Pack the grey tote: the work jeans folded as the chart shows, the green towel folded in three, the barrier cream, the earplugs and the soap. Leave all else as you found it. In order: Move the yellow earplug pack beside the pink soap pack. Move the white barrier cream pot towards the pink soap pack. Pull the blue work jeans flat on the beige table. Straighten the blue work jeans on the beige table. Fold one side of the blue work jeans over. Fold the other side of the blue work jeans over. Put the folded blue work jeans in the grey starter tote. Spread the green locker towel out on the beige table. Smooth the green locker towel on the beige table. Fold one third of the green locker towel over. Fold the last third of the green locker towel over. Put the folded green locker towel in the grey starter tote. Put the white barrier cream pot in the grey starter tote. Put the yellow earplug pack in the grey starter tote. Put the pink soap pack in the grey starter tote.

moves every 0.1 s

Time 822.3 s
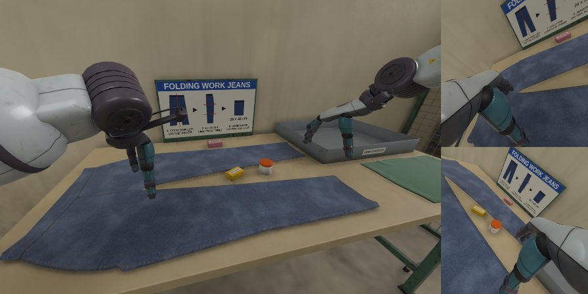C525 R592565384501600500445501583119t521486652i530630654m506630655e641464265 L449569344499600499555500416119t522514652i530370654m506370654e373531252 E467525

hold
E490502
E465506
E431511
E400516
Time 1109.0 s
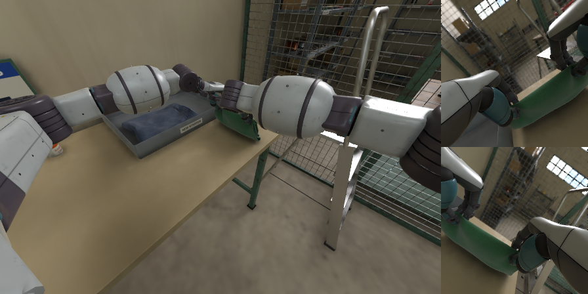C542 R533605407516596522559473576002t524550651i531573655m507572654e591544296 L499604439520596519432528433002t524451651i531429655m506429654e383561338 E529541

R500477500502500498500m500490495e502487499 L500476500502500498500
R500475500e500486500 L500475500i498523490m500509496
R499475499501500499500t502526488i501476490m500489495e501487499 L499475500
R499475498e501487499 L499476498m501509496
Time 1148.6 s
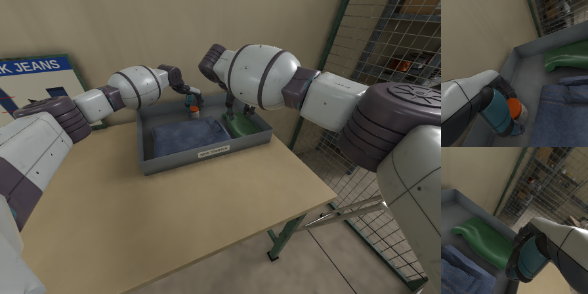C542 R519597407500600500588500547050t521523653i530593655m506594655e568541304 L462621463500600500448500415064t521485653i530401655m505401654e392564342 E529541

Lt500501500
hold
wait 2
L500490500
L500479500
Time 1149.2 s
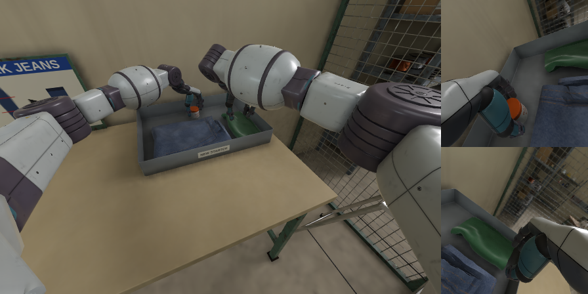C542 R519597407500600500588500547050t521523653i530593655m506594655e568541304 L462620463500600500448500415066t521486653i530399655m505399654e392563342 E529541

L500469499501500500500
L498465498501499500500t500499500
L491463493500497500500
L482466487500495500500i500501500
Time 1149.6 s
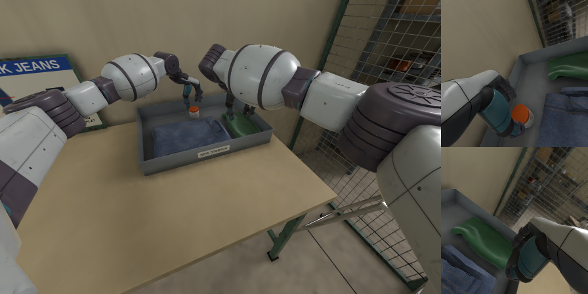C542 R519597407500600500588500547050t521523653i530593655m506594655e567541304 L460607462500600501449501414066t521485653i530399655m505399654e389559342 E529541

L470471480500494500500e466483483
L461475474499494500500
L457482472499494500500
L459489474499494500500
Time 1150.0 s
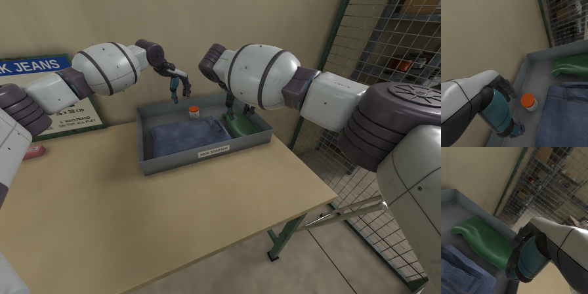C542 R519597407500600500588500547050t521523653i530593655m506594655e568541304 L448597453500600501456501410065t521485653i530400655m505399654e374553332 E529541

L460495476499493500500
L460498477499493500500
L459498478499494500500
L459498477499494499500
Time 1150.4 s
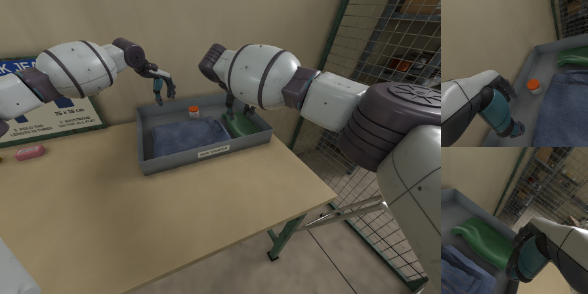C542 R519597407500600500588500547050t521523653i530593655m506594655e568541304 L430594442499600501466501406065t521485653i530400655m505399654e360549320 E529541

L458498477499493499500
L457499477500493500500
L457499477500494500500
L457499478499494500500
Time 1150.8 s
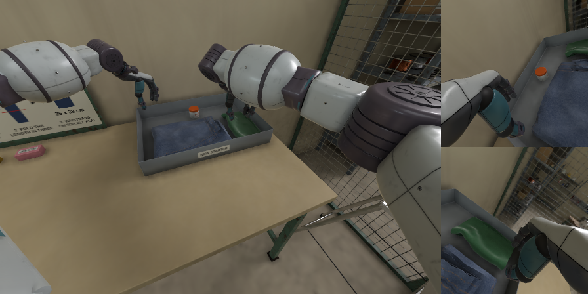C542 R519597407500600500588500547050t521523653i530593655m506594655e568541304 L412594432500600501475501403065t521485653i530400655m505399654e348544307 E529541

L456499478499493500500
L456499478499493500500
L455500479499494500500
L456499479500494500500e483487468
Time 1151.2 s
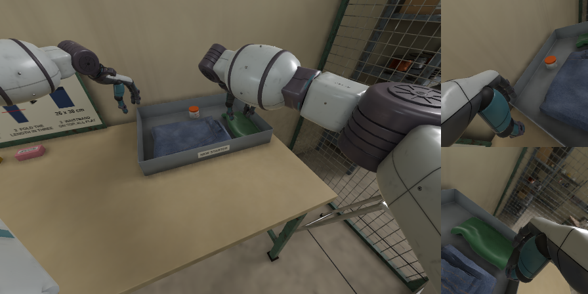C542 R519597407500600500588500547050t521523653i530593655m506594655e568541304 L394593423500600501484501401065t521485653i530400655m505399654e340537293 E529541

L456500480500493500500
L456500481500493500500
L456501481499494500500
L459500483499495500500
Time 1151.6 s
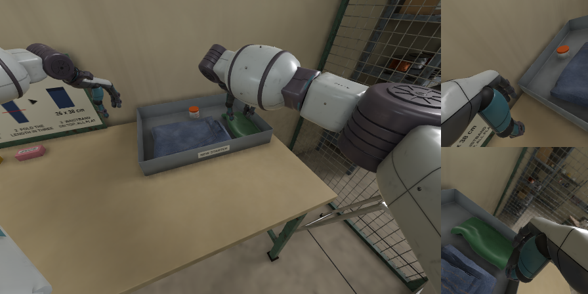C541 R519597407500600500588500547050t521523653i530593655m506594655e568541304 L378594416500600501493501400065t521485653i530400655m505399654e334532280 E529541

L473500489
L490501496500499500500
hold
hold
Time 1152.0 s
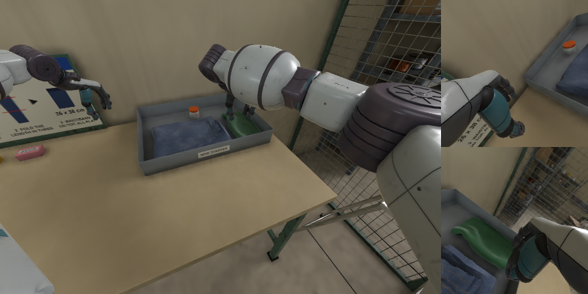C541 R519597407500600500588500547050t521523653i530593655m506594655e568541304 L369594412500600501497501400065t521485653i530400655m505399654e333530276 E529541

hold
hold
L481499493500497500500
L463499486499495500500
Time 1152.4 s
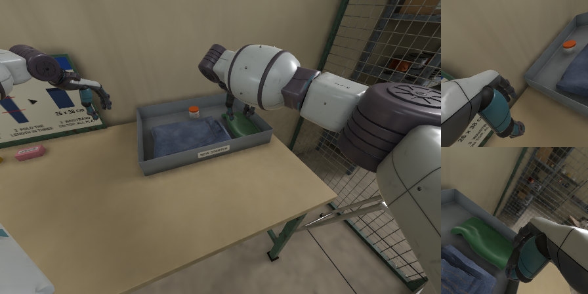C542 R519597407500600500588500547050t521523653i530593655m506594655e568541304 L369594412500600501497501400065t521485653i530400655m505399654e333530275 E529541

L453500481499494500500e493492474
L455501480500494500500e494493476
L455502481500494500500e494494474
L455502482500494500500
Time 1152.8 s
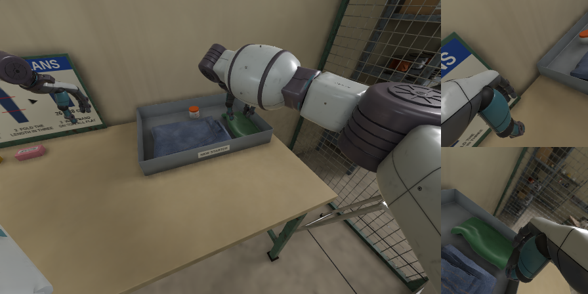C541 R519597407500600500588500547050t521523653i530593655m506594655e568541304 L350594404500600500505500400065t521485653i530400655m505399654e330526265 E529541

L455504482500495500500
L455504481500495501500
L455504481500494500500
L456504482500494500500
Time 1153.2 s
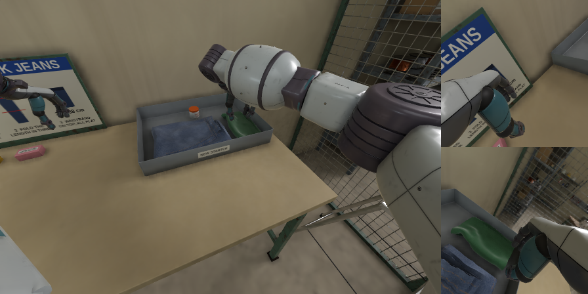C542 R519597407500600500588500547050t521523653i530593655m506594655e568541304 L332595396500600500513500401065t521485653i530400655m505399654e329523256 E529541

L455504482500494500500e498499484
L456505482500494501500e498501486
L456505482500494500500e498502487
L457505482500495500500e498501489
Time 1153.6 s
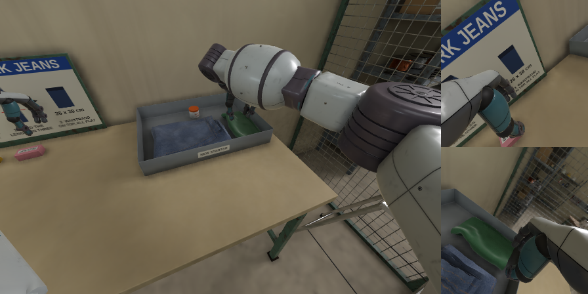C542 R519597407500600500588500547050t521523653i530593655m506594655e568541304 L311597387500600500522500403065t521485653i530400655m505399654e328523250 E529541

L456505482500494500500e498503490
L456506482499494501500
L456506483500495501500
L457507483500495501500
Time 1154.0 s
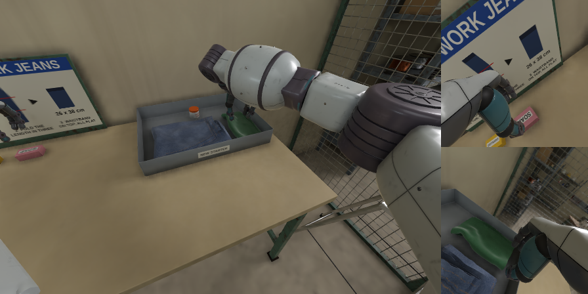C542 R519597407500600500588500547050t521523653i530593655m506594655e568541304 L293600380500600500530500405065t521485653i530400655m505399654e327525246 E529541

L456509483500495500500
L457510484500496500500
L456513484500497501500
L458514485500497501500
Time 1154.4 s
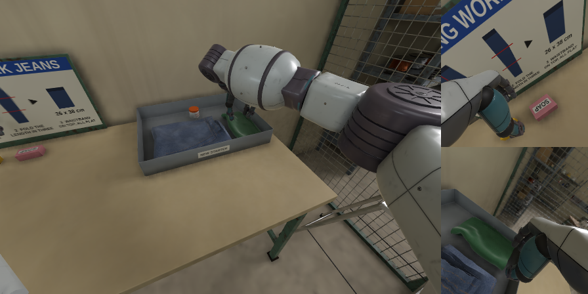C541 R519597407500600500588500547050t521523653i530593655m506594655e568541304 L275604372500600500535500406065t521485653i530400655m505399654e327529245 E529541

L461514487
L466513489500498500500
L474511492500498501500
L482507494500498501500
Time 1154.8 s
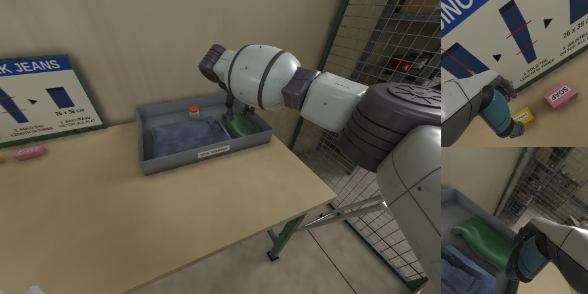C542 R519597407500600500588500547050t521523653i530593655m506594655e568541304 L261610367501600500538500407065t521485653i530400655m505399654e327534248 E529541

L492503497
hold
L500500500
hold
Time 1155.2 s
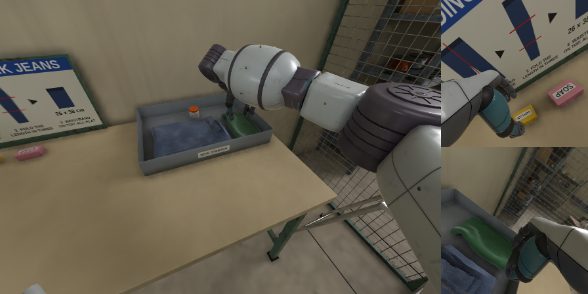C542 R519597407500600500588500547050t521523653i530593655m506594655e568541304 L258610367500600500539500408065t521485653i530400655m505399654e327535248 E529541

L500501500
L501504500t500499500m500501500
L501509501t500498500i500501500m500502500
L501514501t500497500i499502500m500501500
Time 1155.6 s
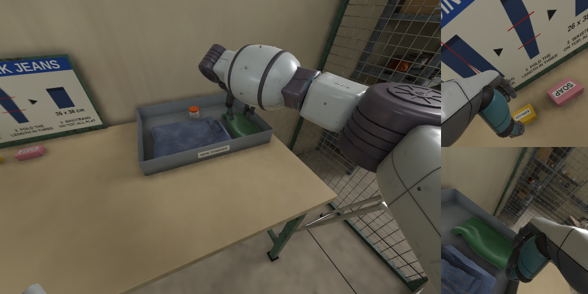C541 R519597407500600500588500547050t521523653i530593655m506594655e568541304 L259613367500600500539500408063t521484653i530400655m505400654e327535249 E529541

L502518502t501493500i499505500m500502500
L501520501t500499500i500501500m500501500
L501521501
L500520499
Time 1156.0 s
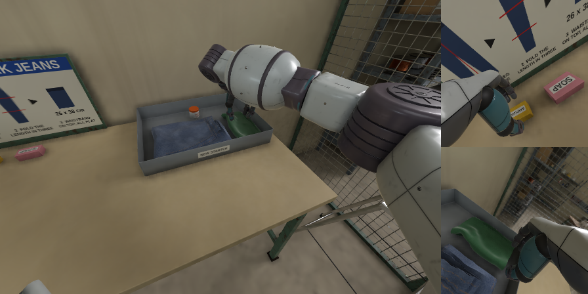C542 R519597407500600500588500547050t521523653i530593655m506594655e568541304 L259621367500600500539500408059t521481653i530402655m506401654e327538250 E529541

L500518500
L500514500
L501510500
hold
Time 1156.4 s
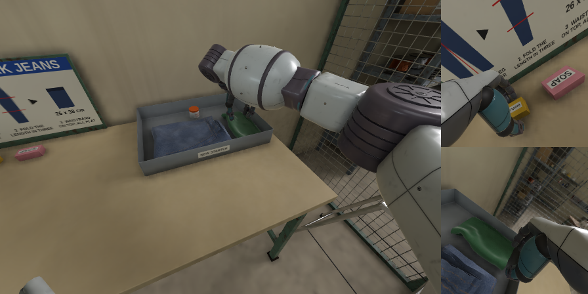C542 R519597407500600500588500547050t521523653i530593655m506594655e568541304 L259626367500600500539500408060t521482653i530402655m506401654e327540251 E529541

L500501500
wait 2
Lt500499500i500502500m500502500
Lt500495500i500505500m500505500
Lt500492500i500509500m500508500
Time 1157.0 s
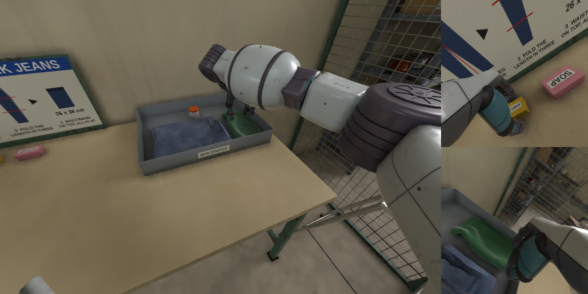C542 R519597407500600500588500547050t521523653i530593655m506594655e568541304 L259627367500600500539500408057t521481653i530404655m506403654e327541251 E529541

Lt500490500i500510500m500510500
Lt500489500i500511500m500511500
Li500505500m500505500
Lt500502500i500501500
Lt500497499i500503499m500501499
Lt501491497i500507498m500503498
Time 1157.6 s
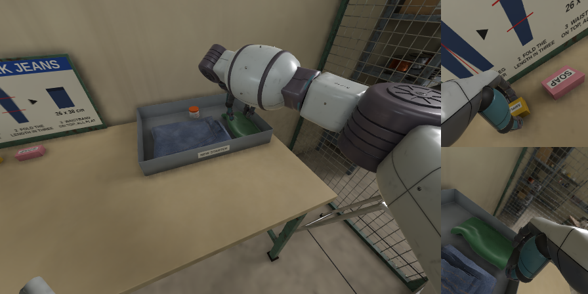C542 R519597407500600500588500547050t521523653i530593655m506594655e568541304 L259626367500600500539500408038t521472654i530414655m506414655e327541251 E529541

Lt501485497i500509498m500504499
Lt501487497
Lt501487497i499509498m500505499
hold
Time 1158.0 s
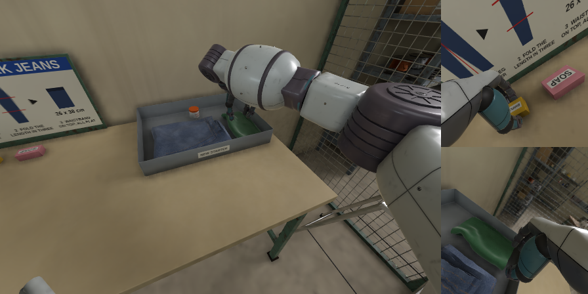C542 R519597407500600500588500547050t521523653i530593655m506594655e568541304 L259627367500600500539500408035t522470653i530415654m505414654e327541251 E529541

hold
L501490500
L502479501
L506471502
